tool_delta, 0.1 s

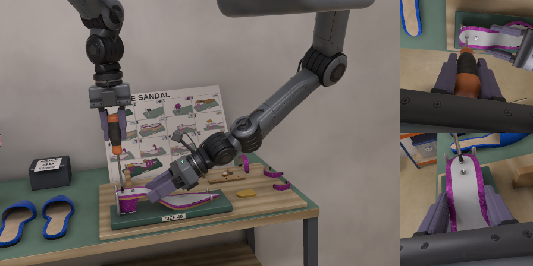R -152 426 1056, -88 45 -15, -16 0 99, 54. L -227 263 1042, 0 100 0, 99 0 12, 30. Base. Camera 504, -2 25 97, 100 7 0

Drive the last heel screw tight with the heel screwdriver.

R500500500500500500495 L501500503500500553495 B500500500
